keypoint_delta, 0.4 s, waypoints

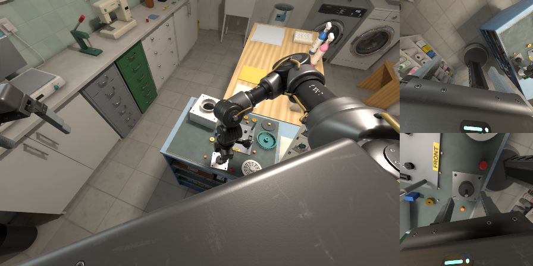R 107 651 280, 0 100 0, 14 0 -99, 60. L -386 290 175, 0 100 0, 94 0 34, 110. Base. Head -20 58. Camera 743, 0 85 53, 100 0 0

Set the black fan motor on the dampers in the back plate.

R499560500 L500500500 B500500500 E501500
